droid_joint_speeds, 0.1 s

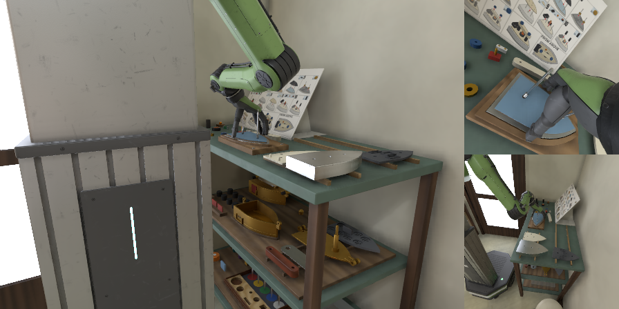R joints -12 38 105 -93 92, 347 -452 842, -2 0 -100, 9 -100 -1, 96, tips 15 -12 123, 21 106 124, 4 106 125, -12 106 122. Torso joints 790. Base. Camera -619 24 1050, 89 -38 -26, -39 -92 -1

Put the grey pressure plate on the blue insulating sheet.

[0.09, -0.01, 0.08, -0.25, -0.02, 0.00, 0.000, 0.000, 0.000, 0.000, 0.000, 0.000, 0.000, 0.000, 0.000, 0.000, 0.000, 0.000, 0.000, 0.000, 0.000, 0.00]
